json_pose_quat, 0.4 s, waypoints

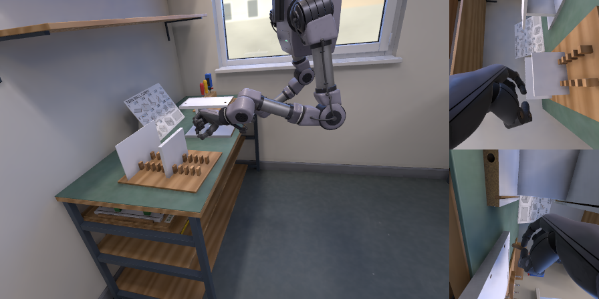R 321 -423 853, 21 -85 -48, 97 11 23, 0, tips 15 38 108, 22 54 109, 5 44 63, -12 42 56, -28 40 52. L 479 245 1026, 80 20 -57, -38 90 -21, 6, tips 16 -31 108, 22 -62 110, 5 -43 74, -11 -40 66, -27 -38 59. Base. Camera 336 1125 1417, 4 -88 -47, -99 1 -11
{"right": {"position": [0.321, -0.423, 0.853], "rotation": [0.437, 0.615, 0.604, -0.258], "gripper": 0.000, "thumb": [0.015, 0.038, 0.108], "index": [0.022, 0.054, 0.109], "middle": [0.005, 0.044, 0.063], "ring": [-0.012, 0.042, 0.056], "little": [-0.028, 0.040, 0.052]}, "left": {"position": [0.479, 0.245, 1.026], "rotation": [0.463, -0.223, 0.858, -0.003], "gripper": 0.006, "thumb": [0.016, -0.031, 0.108], "index": [0.022, -0.062, 0.110], "middle": [0.005, -0.043, 0.074], "ring": [-0.011, -0.040, 0.066], "little": [-0.027, -0.038, 0.059]}, "base": [0.000, 0.000, 0.000]}

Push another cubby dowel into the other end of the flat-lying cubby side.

{"right": {"position": [0.320, -0.423, 0.852], "rotation": [0.437, 0.614, 0.604, -0.259], "thumb": [0.016, 0.045, 0.104], "index": [0.021, 0.048, 0.105], "middle": [0.005, 0.044, 0.062], "little": [-0.027, 0.039, 0.052]}, "left": {"position": [0.480, 0.245, 1.026], "gripper": 0.007}}
